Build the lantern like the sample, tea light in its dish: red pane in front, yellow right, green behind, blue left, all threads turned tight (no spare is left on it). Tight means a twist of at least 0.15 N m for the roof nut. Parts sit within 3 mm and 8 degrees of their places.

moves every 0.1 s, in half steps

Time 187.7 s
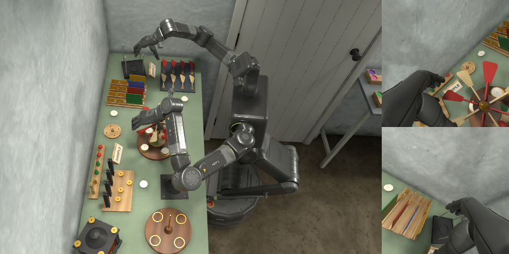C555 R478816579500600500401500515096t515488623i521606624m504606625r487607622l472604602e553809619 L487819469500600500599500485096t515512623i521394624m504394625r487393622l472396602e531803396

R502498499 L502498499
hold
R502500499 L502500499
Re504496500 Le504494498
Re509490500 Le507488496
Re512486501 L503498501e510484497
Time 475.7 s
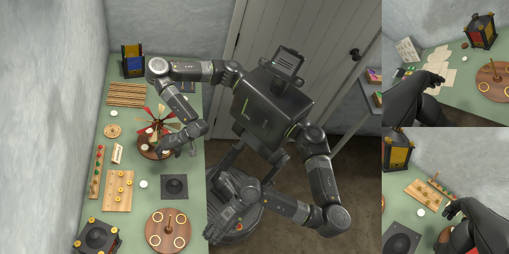C555 R514822430500600500400500498054t515512624i523582625m506581625r490540566l478539560e495758497 L559807352500600500574500567096t515512623i521394624m504394625r487393622l472396602e653770346

R558570437500492500500
R541592457
R527606473499498498500e515562450
R513604489
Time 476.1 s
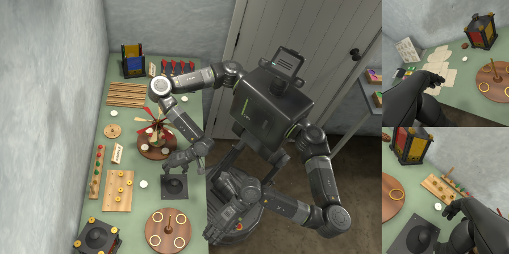C555 R522841422500600500400500495054t515512624i523582625m506581625r490540566l478539560e498768481 L559807352500600500574500567096t515512623i521394624m504394625r487393622l472396602e653770346

R505594497
R502572504
R500548504
R499524503
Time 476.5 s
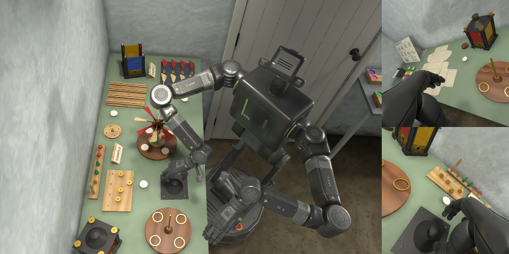C555 R522855422500600500400500495054t515512624i523582625m506581625r490540566l478539560e500778479 L559807352500600500574500567096t515512623i521394624m504394625r487393622l472396602e653770346

hold
hold
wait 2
R500498504
R501498506
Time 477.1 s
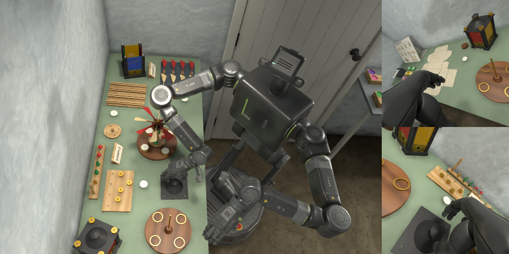C555 R522855422500600499400500495054t515512624i523582625m506581625r490540566l478539560e500779479 L559807352500600500574500567096t515512623i521394624m504394625r487393622l472396602e653770346

R499498507
hold
hold
hold
R501512502e504500491
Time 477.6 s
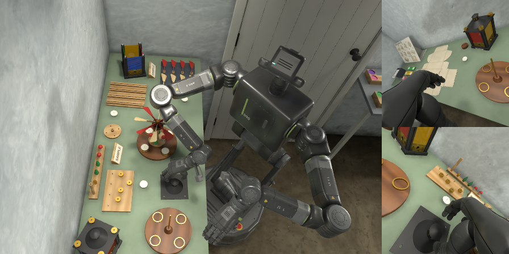C555 R522855422500600500400500495054t515512624i523582625m506581625r490540566l478539560e500779480 L559807352500600500574500567096t515512623i521394624m504394625r487393622l472396602e653770346

R503524501e504506491
R501528502500498500500e505514493
R502524504
R502524504
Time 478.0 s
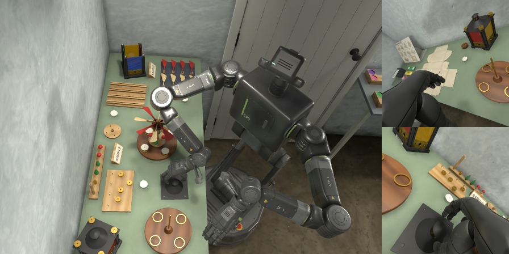C555 R522861422500600500400500494054t515512624i523582625m506581625r490540566l478539560e501781479 L559807352500600500574500567096t515512623i521394624m504394625r487393622l472396602e653770346

R501524502t500503500i500497500m500498500
R499524503t500505500i500495500m500495500
R501520502t500505500
R501512502t500504500i500495500m500495500
